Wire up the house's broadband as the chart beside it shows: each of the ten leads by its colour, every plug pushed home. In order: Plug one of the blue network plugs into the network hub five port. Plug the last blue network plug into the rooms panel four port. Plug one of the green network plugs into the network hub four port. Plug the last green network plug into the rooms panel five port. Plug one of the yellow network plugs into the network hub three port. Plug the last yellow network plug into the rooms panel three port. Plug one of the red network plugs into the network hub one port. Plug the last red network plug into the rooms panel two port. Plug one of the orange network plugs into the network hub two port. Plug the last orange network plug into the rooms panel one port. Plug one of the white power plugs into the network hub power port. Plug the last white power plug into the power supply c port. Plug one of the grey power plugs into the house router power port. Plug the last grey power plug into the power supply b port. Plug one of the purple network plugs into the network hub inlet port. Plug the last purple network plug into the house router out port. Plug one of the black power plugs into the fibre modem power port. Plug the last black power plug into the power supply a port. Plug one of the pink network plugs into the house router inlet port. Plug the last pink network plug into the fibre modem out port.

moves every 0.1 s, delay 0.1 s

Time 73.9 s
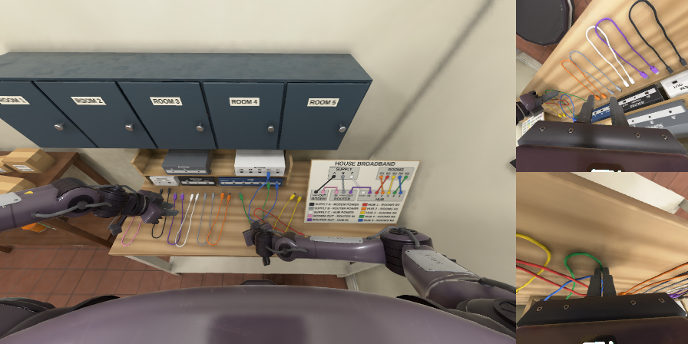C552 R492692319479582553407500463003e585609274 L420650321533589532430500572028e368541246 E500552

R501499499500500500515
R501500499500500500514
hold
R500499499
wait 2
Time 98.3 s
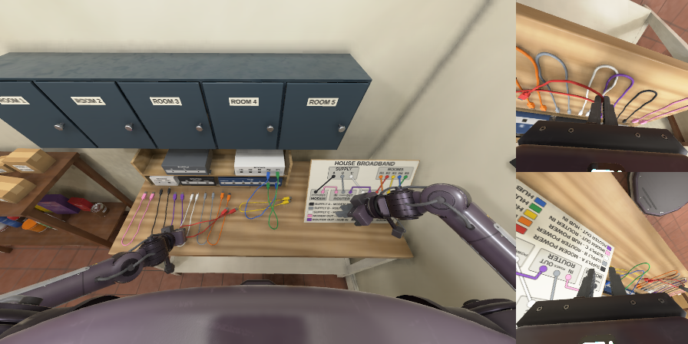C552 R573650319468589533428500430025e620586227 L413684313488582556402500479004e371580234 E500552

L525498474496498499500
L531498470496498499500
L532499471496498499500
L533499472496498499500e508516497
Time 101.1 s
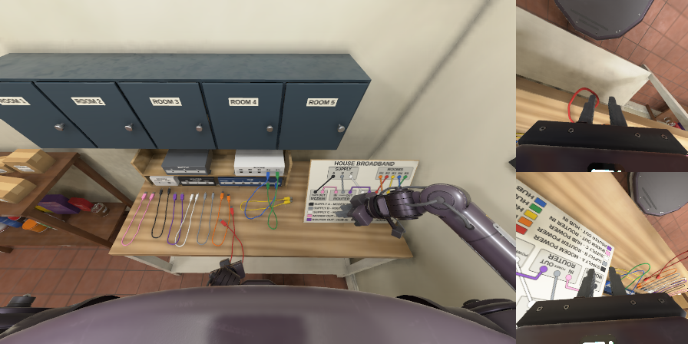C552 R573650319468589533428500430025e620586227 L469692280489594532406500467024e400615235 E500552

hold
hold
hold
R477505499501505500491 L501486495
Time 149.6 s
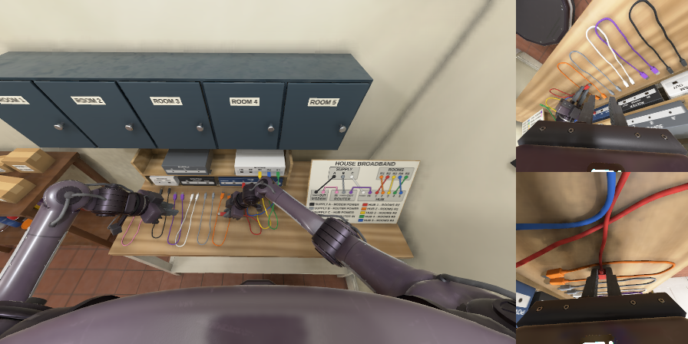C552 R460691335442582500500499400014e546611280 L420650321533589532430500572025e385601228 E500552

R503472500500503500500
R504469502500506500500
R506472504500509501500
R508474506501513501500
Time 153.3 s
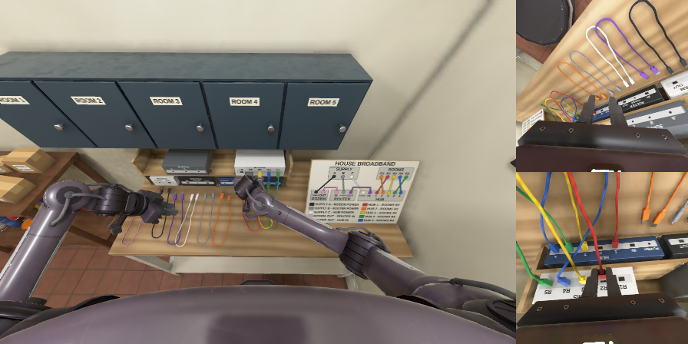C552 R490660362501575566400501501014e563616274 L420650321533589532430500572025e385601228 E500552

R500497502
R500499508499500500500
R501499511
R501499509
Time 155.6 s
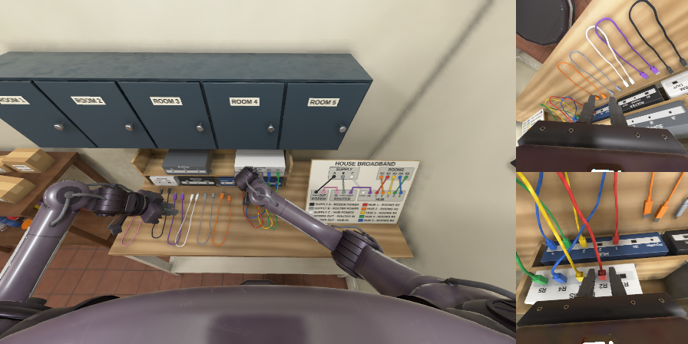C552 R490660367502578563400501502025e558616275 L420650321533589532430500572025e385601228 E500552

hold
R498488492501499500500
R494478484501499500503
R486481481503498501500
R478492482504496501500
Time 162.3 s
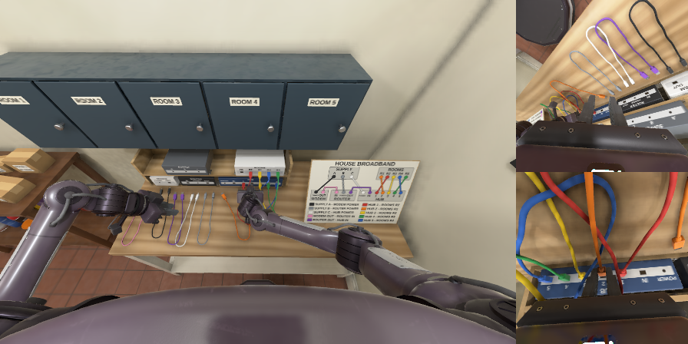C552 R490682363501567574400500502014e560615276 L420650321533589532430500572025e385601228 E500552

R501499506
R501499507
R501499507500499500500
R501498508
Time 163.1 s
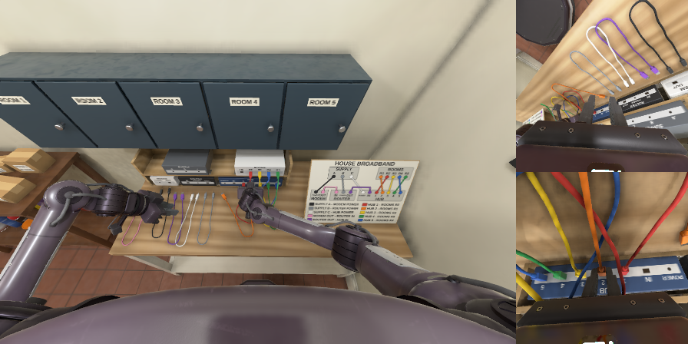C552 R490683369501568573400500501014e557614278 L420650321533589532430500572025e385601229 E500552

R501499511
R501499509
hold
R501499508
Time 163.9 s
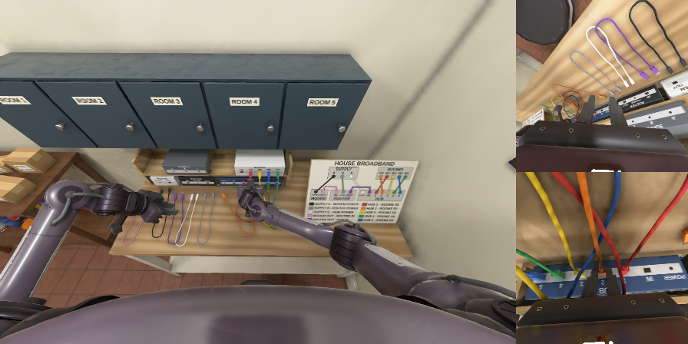C552 R490683370501568573400501501014e556614279 L419650322533589532430500572025e385601230 E500552

R501499503
R501499499500500500514
R501499499500500500511
hold
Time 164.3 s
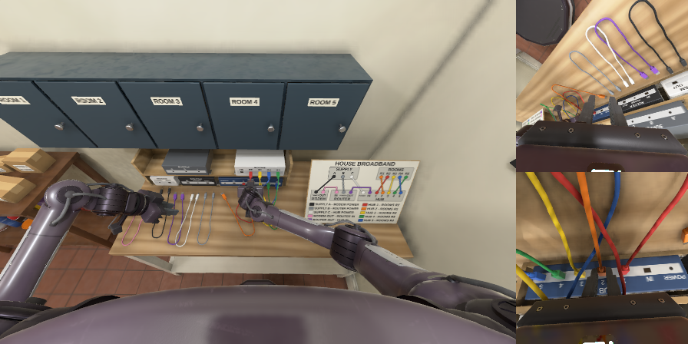C552 R490682369502569573400501502014e557614278 L420650321533589532430501572025e385601229 E500552

hold
hold
hold
hold
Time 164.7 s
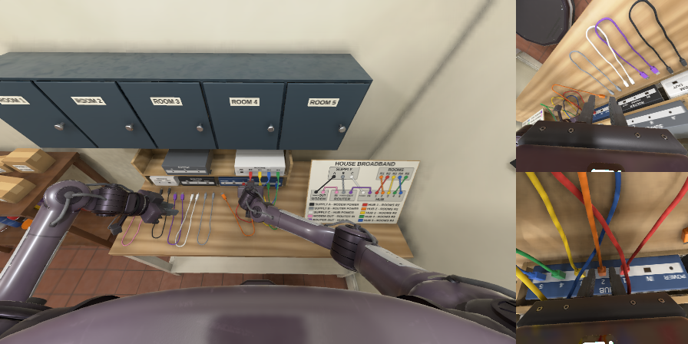C552 R490682369501568573400501501025e557614278 L420650321533589532430500572025e385601228 E500552

hold
R501489488
R501478477
R501471475e521498500
R501468480e518495503
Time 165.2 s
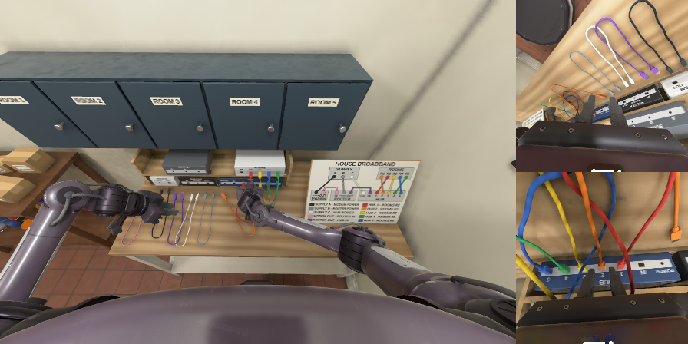C552 R490676363501568573400500501025e561614276 L420650321533589532430500572025e385601228 E500552

R501465484
R500464486
R500463488
R501462491
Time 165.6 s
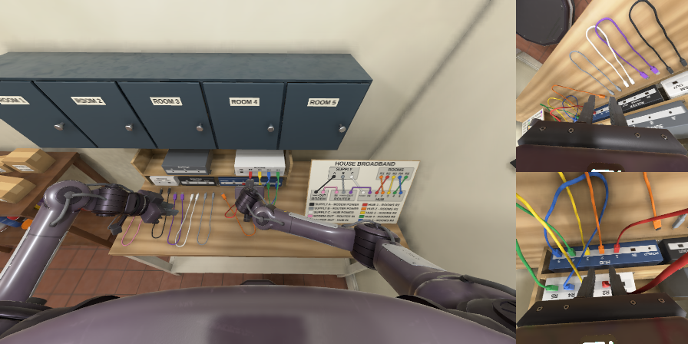C552 R490662356501568573400500501025e569612278 L420650321533589532430500572025e385601228 E500552

R506465494499500500500
R510470498497500500500
R519477504494501500500
R527484510492500501500
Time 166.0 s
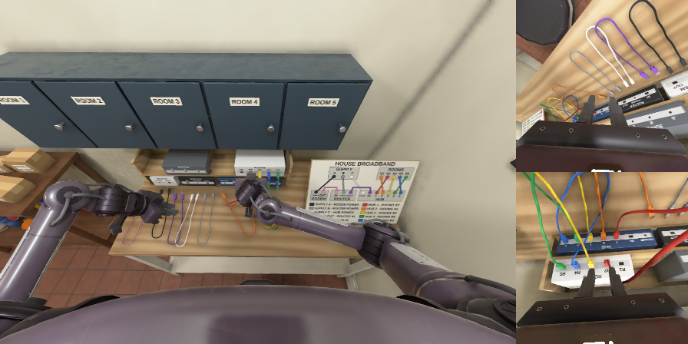C552 R493647355501571571400501501025e573611278 L420650321533589532430500572025e385601228 E500552

R533495515491500501500
R535504517491500500500
R529512517492500500500
R520518515495500500500
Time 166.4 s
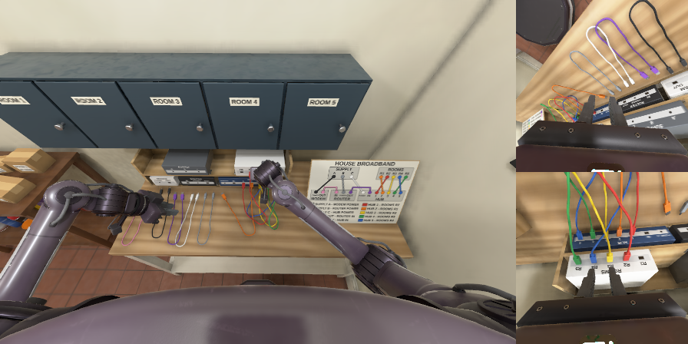C552 R507647362501580560400500501025e570619266 L419650321533589532430500572025e385601228 E500552

R511521513498501500500
R505521510
R502517507500500500500
R501512505
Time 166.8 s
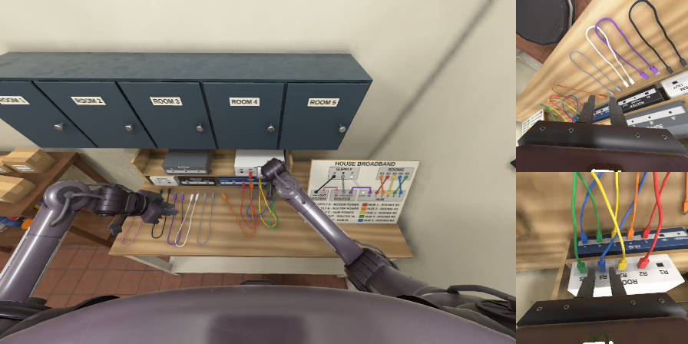C552 R511657367501582557400500501025e565620264 L420650321533589532430500572025e385601228 E500552

R500507503
R500504501
hold
R501500500
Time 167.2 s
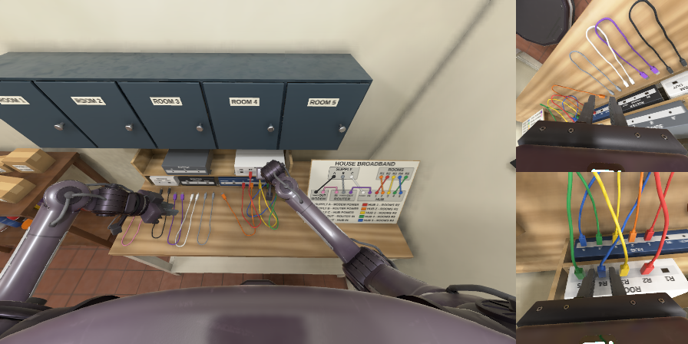C552 R510659369501582557400500501025e565620265 L420650321533589532430500572025e385601228 E500552

hold
hold
hold
R501499499500500500475
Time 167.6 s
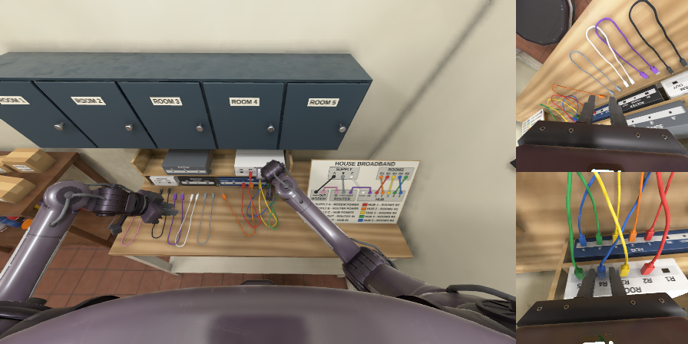C552 R510659369501582557400500501025e564620265 L420650321533589532430500572025e385601228 E500552

hold
hold
hold
hold
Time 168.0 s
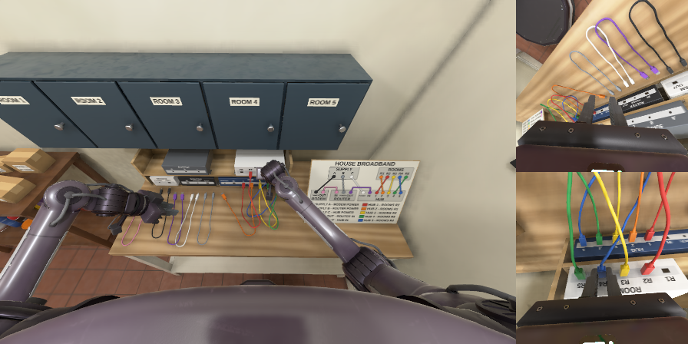C552 R510659369501582557400500501014e564620265 L420650321533589532430500572025e385601228 E500552

hold
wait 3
R501499502
R501499505501500500500
R501499507
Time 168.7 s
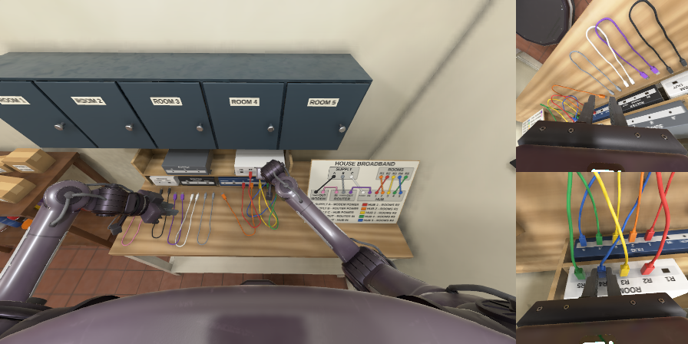C552 R510659369501582557400500501014e564620265 L420650321533589532430500572025e385601229 E500552

R501499508
R501499507
hold
R502499505
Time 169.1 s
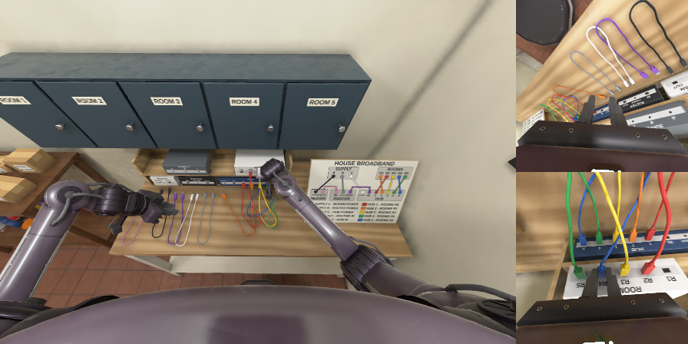C552 R510659371501583556400501501014e563620267 L419650322533589532430500572025e385601230 E500552

R502499504
hold
hold
R501499504
hold
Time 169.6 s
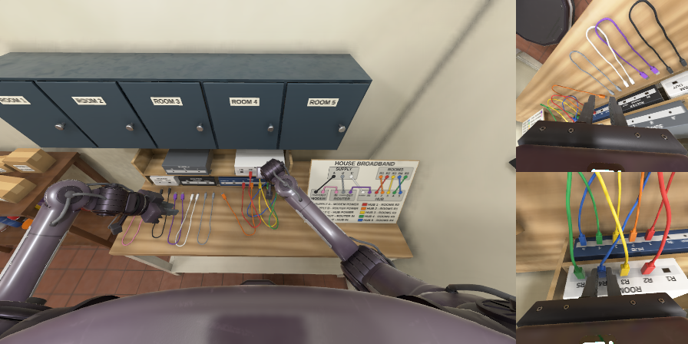C552 R510659370501582557400501501014e564620266 L419650322533589532430500572025e385601229 E500552

hold
R501499501
R501499499500500500514
R501499498500500500511
hold
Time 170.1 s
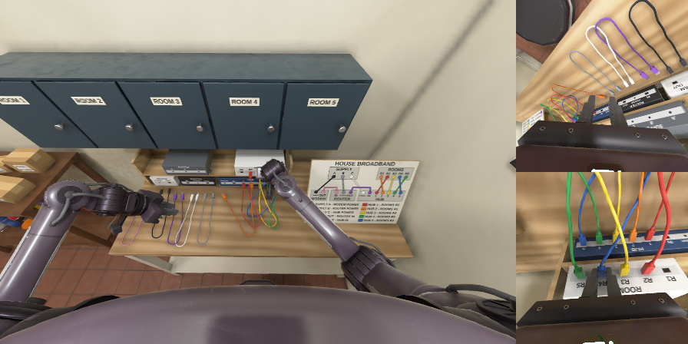C552 R510659369501583556400501501014e564620266 L419650321533589532430500572025e385601228 E500552

hold
hold
hold
hold
hold
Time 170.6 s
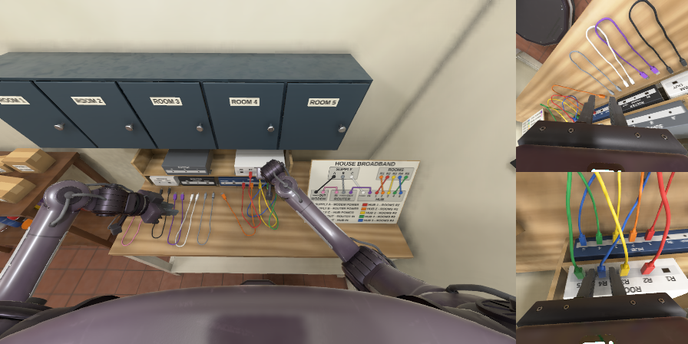C552 R510659369501582557400501501025e564620265 L420650321533589532430500572025e385601228 E500552

R497486492500499500500
R492474485500497500503
R484470483500495500500
R475474486500492500500
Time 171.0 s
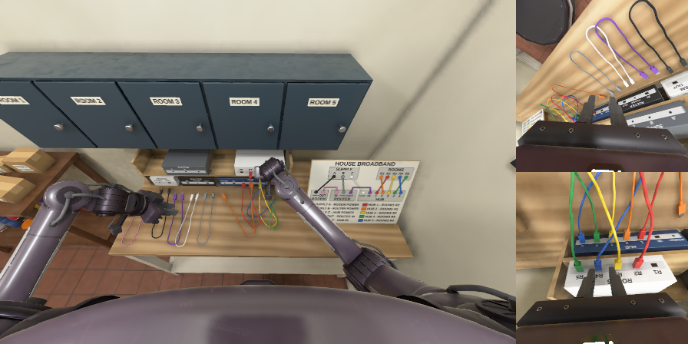C552 R508652365499582557400501498025e565620264 L419650321533589532430500572025e385601228 E500552

R464482489500489500500
R457493490500487500500
R453504490500485501500
R453514489500485501500
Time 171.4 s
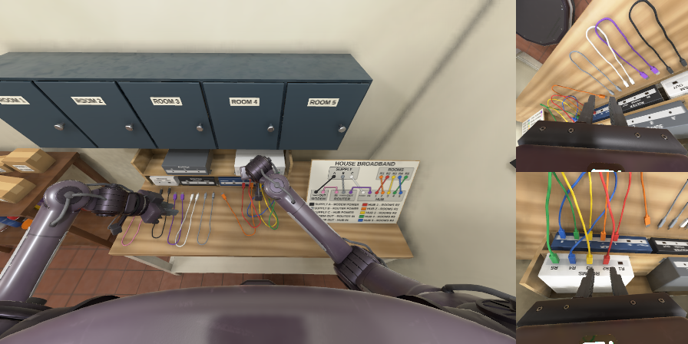C552 R491646361489582556402501481028e559620266 L420650321533589532430500572025e385601228 E500552

R455522489500485501500
R457527490501486501500e484497506
R462533491501488500500
R467537492500489500500
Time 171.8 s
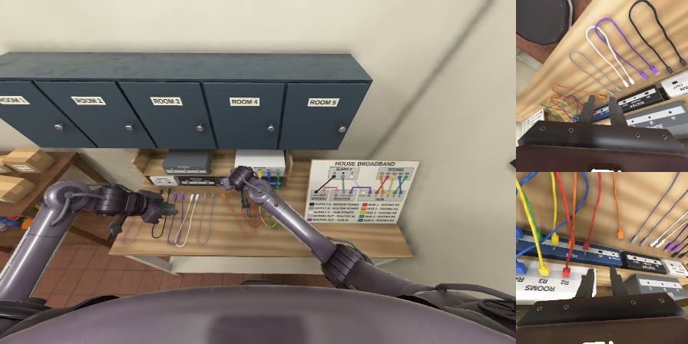C552 R471657357477582553408500460028e552620267 L420650321533589532430500572025e385601228 E500552

R473537493500491501500
R480533494500493501500
R487523496500495501500
R492514497500497501500
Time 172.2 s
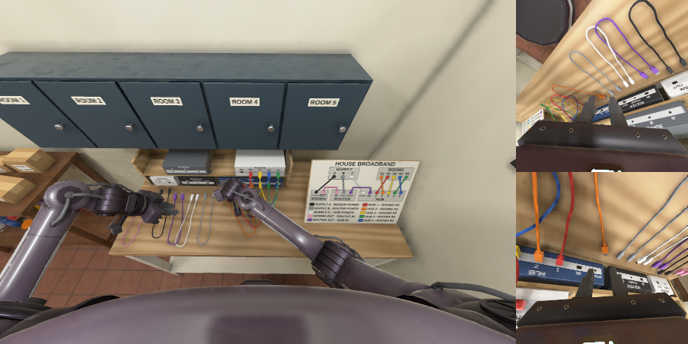C552 R460673354471582549414500449028e546619269 L420650321533589532430500572025e385601228 E500552

R497507498
hold
hold
hold
R501499499e503496508
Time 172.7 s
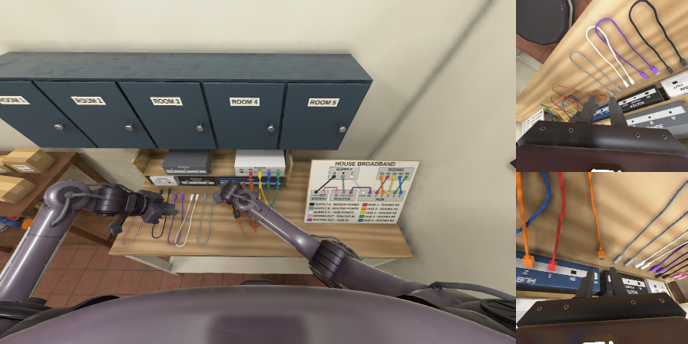C552 R458675354470582548415500447028e544618269 L420650321533589532430500572025e385601228 E500552

Re507493515
Re507492516
R501500500e505492516
R499509503e497492513
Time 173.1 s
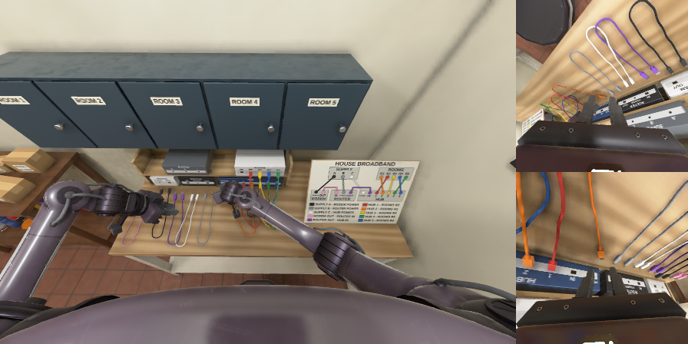C552 R458675354470582549415500447028e547615275 L420650321533589532430500572025e385601228 E500552

R496520506e486492509
R494524507501501500500
R496523505
R498520503e484492506
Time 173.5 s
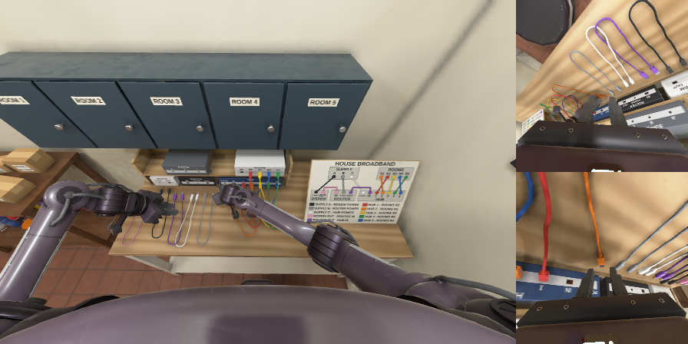C552 R456684357470582549414500448028e543613277 L420650321533589532430500572025e385601228 E500552

R500516501500500500500e487493505
R501510500
R501506499
R500502499
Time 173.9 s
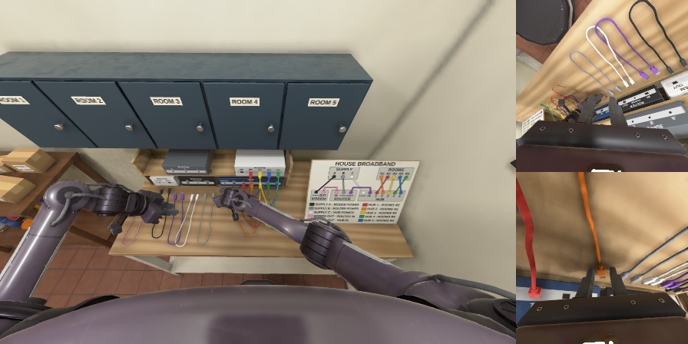C552 R456691358471582549414500448028e538611279 L420650321533589532430500572025e385601228 E500552

hold
hold
R502499499500500500472
hold
hold
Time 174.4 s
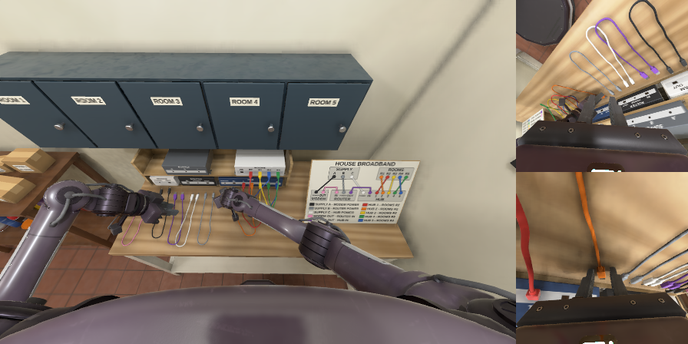C552 R456692358471582549414500448028e537611279 L420650321533589532430500572025e385601228 E500552

hold
hold
hold
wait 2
R502483499500501500500
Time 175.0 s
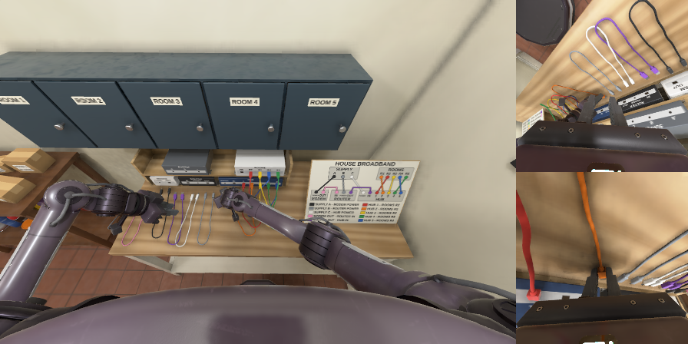C552 R456692358471582549414500448014e537611279 L420650321533589532430500572025e385601228 E500552

R504467499500502500500
R509459499500505500500
R513459498501509501500
R518460499501512501500
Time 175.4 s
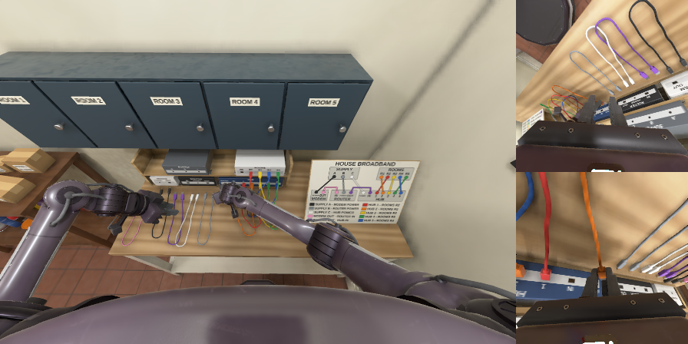C552 R457680358472582550412500452014e544613278 L420650321533589532430500572025e385601228 E500552

R522463499501515500500
R525468499501517500500
R526474499501518500500
R526481499502518500500
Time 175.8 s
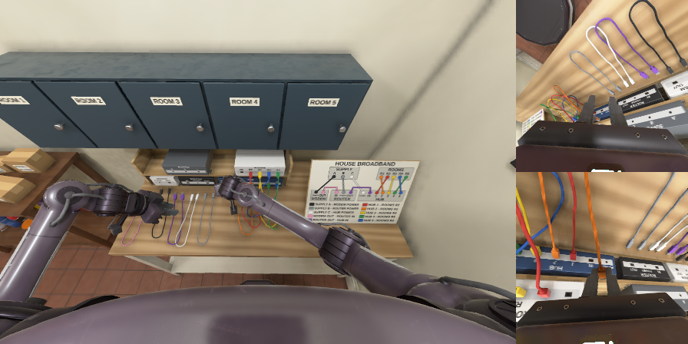C552 R466664357483581556404500471014e551615276 L420650321533589532430500572025e385601228 E500552

R525488500502517500500
R522495504501514500500
R516499507501511500500
R510502509501507500500
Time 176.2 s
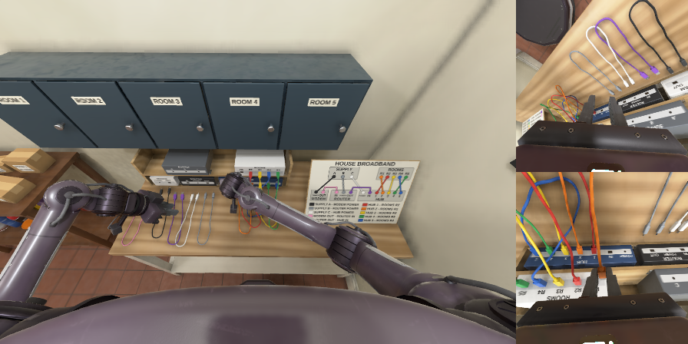C552 R477659359498580560400500497014e555614278 L420650321533589532430500572025e385601228 E500552

R505502510500503500500
R503500508
R501499505
hold
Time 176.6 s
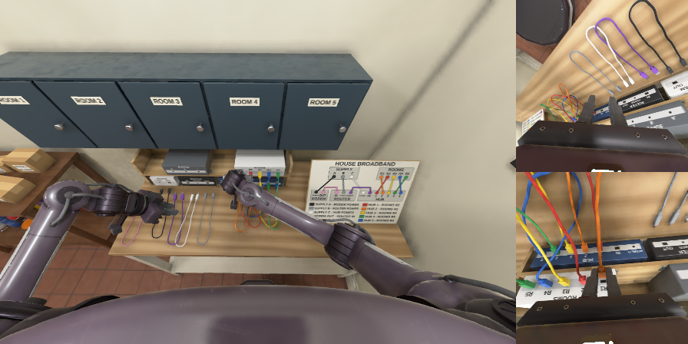C552 R479660362501580561400500502014e554613278 L420650321533589532430500572025e385601228 E500552

hold
hold
R501498499498500500500
R502497499495500500500
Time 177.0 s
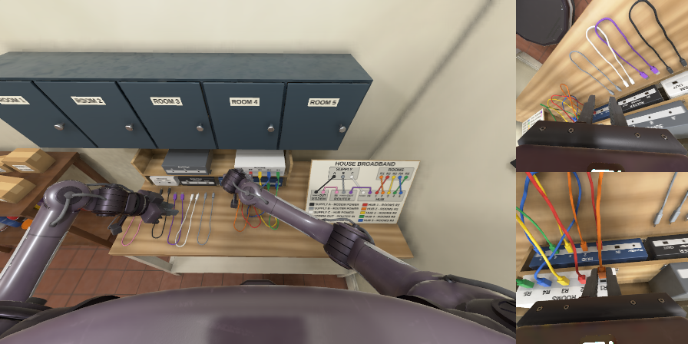C552 R479660363501580560400500502014e553613279 L420650321533589532430500572025e385601228 E500552

R502498500
R501499503
R500499506
R501498507
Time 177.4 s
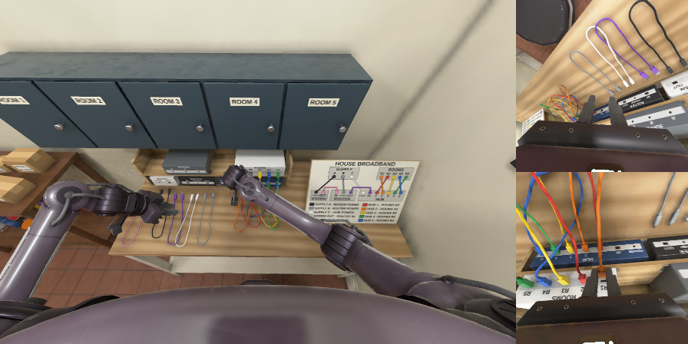C552 R479659364501582557400500502014e552613278 L420650321533589532430500572025e385601228 E500552

R501498507
R501499508
R501499509
R501499509
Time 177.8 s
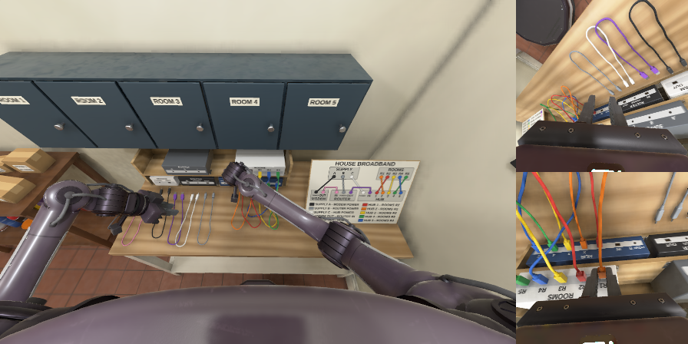C552 R479659367501582557400500502014e549613279 L420650321533589532430500572025e385601228 E500552

R501499510
R501499510
hold
hold
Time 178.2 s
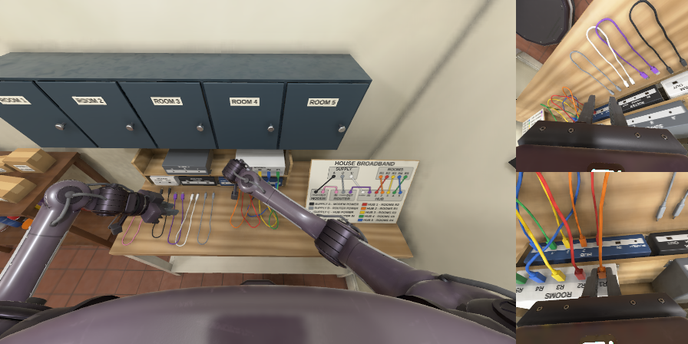C552 R479659370502583556400501502014e548612281 L420650322533589532430500572025e385601229 E500552

R501499506
R501499505
R501499504
hold
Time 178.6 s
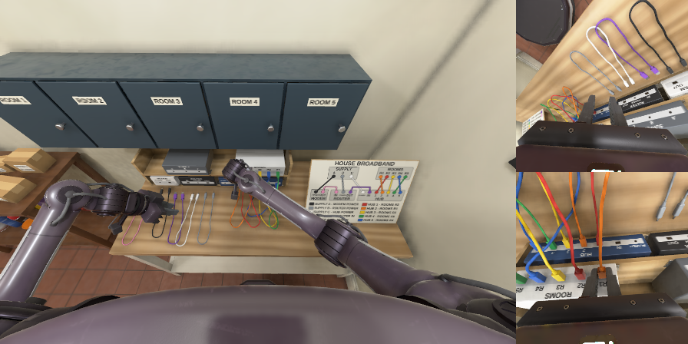C552 R479659370502583556400501502014e548612281 L420650322533589532430500572025e385601229 E500552

hold
hold
R501499501
R501499499501500500514
R501499498500500500511
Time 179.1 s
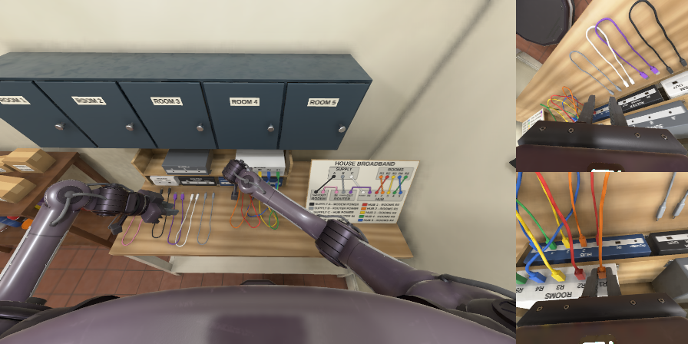C552 R479659369501583556400501502014e548612280 L420650321533589532430500572025e385601229 E500552

hold
hold
hold
hold
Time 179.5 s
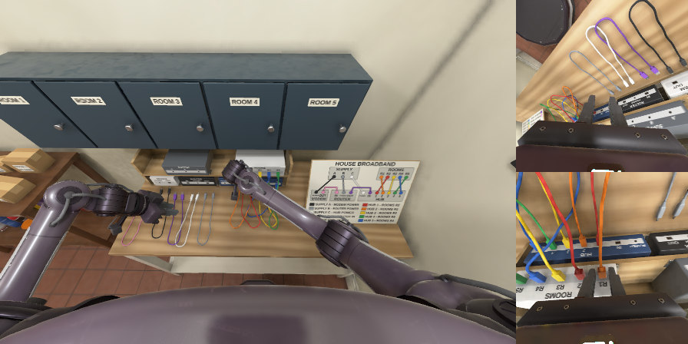C552 R479659368502583556400501502025e549612280 L420650321533589532430500572025e385601228 E500552

hold
hold
Re502496506
Re505493510
Re505491512
